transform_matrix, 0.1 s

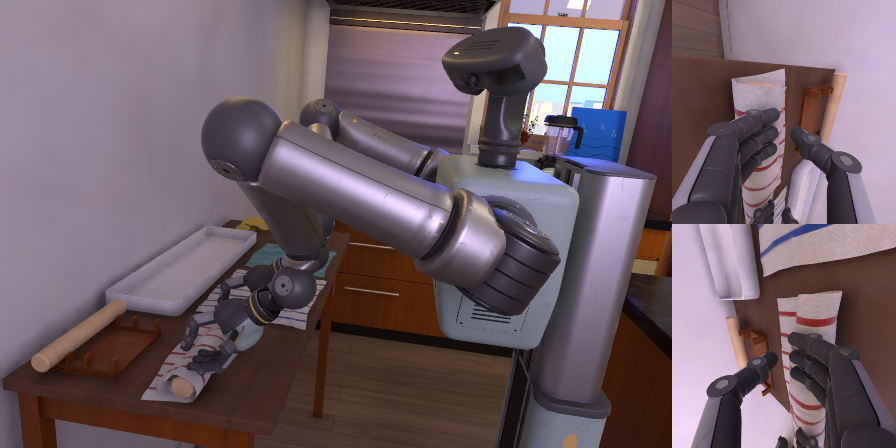R 541 -86 68, 74 -1 -67, -67 -1 -74, 12, tips 0 -16 145, 23 14 146, 0 14 146, -23 13 146. L 537 85 68, 75 -1 -66, 66 0 75, 13, tips 0 17 145, 23 -14 146, 0 -14 146, -23 -14 146. Base. Camera 210 829 545, 12 -96 -27, -99 -14 8
right matrix: 0.000 -0.669 0.743 0.541 -1.000 -0.008 -0.007 -0.086 0.010 -0.743 -0.669 0.068; gripper: 0.012; thumb: 0.000 -0.016 0.145; index: 0.023 0.014 0.146; middle: 0.000 0.014 0.146; ring: -0.023 0.013 0.146
left matrix: 0.002 0.659 0.752 0.537 1.000 0.004 -0.007 0.085 -0.008 0.752 -0.659 0.068; gripper: 0.013; thumb: 0.000 0.017 0.145; index: 0.023 -0.014 0.146; middle: 0.000 -0.014 0.146; ring: -0.023 -0.014 0.146
base: 0.000 0.000 0.000

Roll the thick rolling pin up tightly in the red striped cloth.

right matrix: 0.000 -0.657 0.754 0.550 -1.000 -0.004 -0.003 -0.086 0.006 -0.754 -0.657 0.066; gripper: 0.018; index: 0.023 0.019 0.148; middle: 0.000 0.019 0.148; ring: -0.023 0.020 0.148
left matrix: 0.002 0.647 0.763 0.548 1.000 0.001 -0.004 0.085 -0.003 0.763 -0.647 0.065; gripper: 0.017; index: 0.023 -0.018 0.148; middle: 0.000 -0.018 0.148; ring: -0.023 -0.019 0.148
